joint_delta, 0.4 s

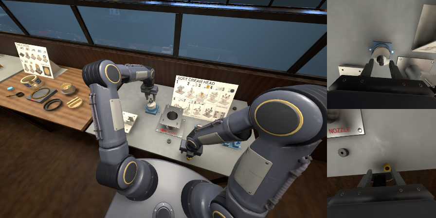R joints -43 38 -11 136 -29 21 62, 265 -61 72, 0 0 -100, 0 -100 0, 55. L joints 5 41 0 79 -23 60 8, 554 272 141, 0 0 -100, 2 -100 0, 45. Torso joints 517. Base. Camera 45 22 743, 58 17 -79, 28 -96 0

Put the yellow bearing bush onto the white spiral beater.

R504495472534479467496500 L501507497508497482505461 B500500500
